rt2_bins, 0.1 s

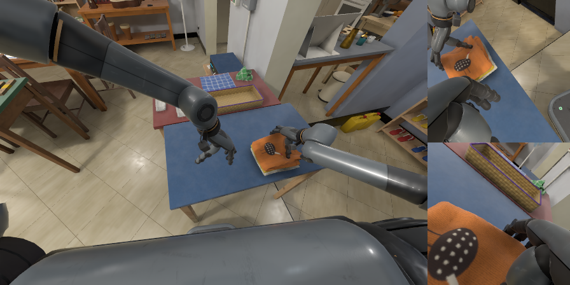R 480 -373 70, 0 -1 -100, 99 15 0, 96, tips 17 -23 118, 30 118 116, 6 121 116, -19 117 115. L 354 -35 210, -14 33 -93, -13 93 35, 96, tips 17 13 122, 29 -106 123, 6 -107 125, -18 -107 121. Camera 122 -7 649, 57 -6 -82, -10 -99 0

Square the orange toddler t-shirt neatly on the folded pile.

0 127 128 128 128 128 128 0 128 133 129 127 121 132 128 122 132 128 126 130 128 128 128 128 128 128 0 128 128 128 128 128 128 128 128 128 128 128 128
